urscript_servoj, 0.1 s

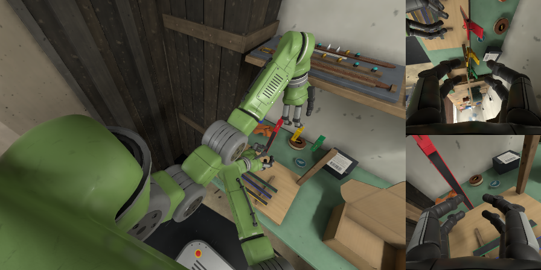R joints -50 -9 66 34 90 82 -13, 589 70 171, 88 -27 -39, -40 -86 -32, 34, tips 18 -25 147, 18 25 147, -18 25 147, -18 -25 147. L joints -7 35 60 35 142 149 -48, 649 28 379, 18 -39 -90, 97 -8 23, 46, tips 18 32 146, 18 -31 147, -18 -31 146, -18 31 146. Torso joints 743. Base. Camera 103 41 786, 51 40 -76, 61 -79 -1
servoj([-0.8808, -0.1597, 1.1551, 0.5873, 1.5783, 1.4371, -0.2256]) # right
rq_move(187) # right
set_thumb([0.018, -0.025, 0.147]) # right
set_index([0.018, 0.025, 0.147]) # right
set_middle([-0.018, 0.025, 0.147]) # right
set_ring([-0.018, -0.025, 0.147]) # right
servoj([-0.1278, 0.6095, 1.0457, 0.6087, 2.4844, 2.6063, -0.8455]) # left
rq_move(162) # left
set_thumb([0.018, 0.032, 0.146]) # left
set_index([0.018, -0.031, 0.147]) # left
set_middle([-0.018, -0.031, 0.146]) # left
set_ring([-0.018, 0.031, 0.146]) # left
set_torso([0.743])
set_base([0.000, 0.000, 0.0000])

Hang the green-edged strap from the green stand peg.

servoj([-0.8699, -0.1115, 1.1726, 0.5579, 1.6590, 1.5513, -0.2486]) # right
rq_move(186) # right
servoj([-0.1679, 0.6085, 1.0280, 0.6490, 2.4948, 2.5837, -0.7913]) # left
rq_move(161) # left
set_middle([-0.018, -0.031, 0.147]) # left
set_ring([-0.018, 0.031, 0.147]) # left
set_base([0.000, 0.000, 0.0005])
